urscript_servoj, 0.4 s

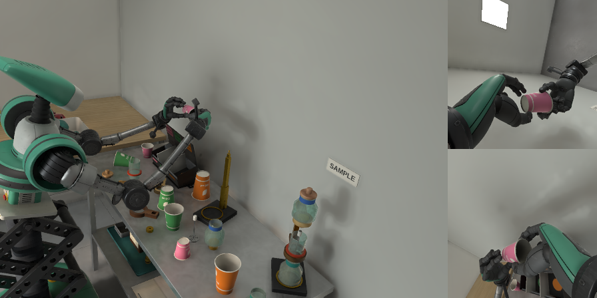R joints 65 13 0 85 67 -74 50, 664 -108 1136, 2 98 -19, 100 -2 -1, 50, tips 15 14 124, 24 78 125, 6 79 125, -10 41 63, -21 40 56. L joints 64 -2 -15 59 143 -62 -128, 657 -48 1133, 47 -85 22, 49 4 -87, 45, tips 15 -17 125, 24 -76 125, 6 -76 125, -10 -40 65, -22 -39 60. Torso joints 174. Base. Camera -205 -1459 1795, 55 70 -45, 81 -57 10
servoj([1.1360, 0.2297, -0.0025, 1.4895, 1.1708, -1.2853, 0.8754]) # right
rq_move(123) # right
set_thumb([0.015, 0.014, 0.124]) # right
set_index([0.024, 0.078, 0.125]) # right
set_middle([0.006, 0.079, 0.125]) # right
set_ring([-0.010, 0.041, 0.063]) # right
set_little([-0.021, 0.040, 0.056]) # right
servoj([1.1177, -0.0266, -0.2637, 1.0250, 2.4880, -1.0836, -2.2413]) # left
rq_move(136) # left
set_thumb([0.015, -0.017, 0.125]) # left
set_index([0.024, -0.076, 0.125]) # left
set_middle([0.006, -0.076, 0.125]) # left
set_ring([-0.010, -0.040, 0.065]) # left
set_little([-0.022, -0.039, 0.060]) # left
set_torso([0.174])
set_base([0.000, 0.000, 0.0000])

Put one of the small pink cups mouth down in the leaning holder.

servoj([1.1387, 0.2302, -0.0022, 1.4895, 1.1711, -1.2860, 0.8761]) # right
rq_move(165) # right
set_thumb([0.016, 0.016, 0.124]) # right
set_index([0.024, 0.076, 0.125]) # right
set_middle([0.006, 0.076, 0.125]) # right
servoj([1.1312, -0.0186, -0.3056, 1.0149, 2.5317, -1.0668, -2.2676]) # left
rq_move(156) # left
set_thumb([0.016, -0.020, 0.124]) # left
set_index([0.024, -0.072, 0.124]) # left
set_middle([0.006, -0.072, 0.125]) # left
set_ring([-0.010, -0.040, 0.066]) # left
set_little([-0.022, -0.039, 0.058]) # left
set_base([0.000, 0.000, 0.0002])
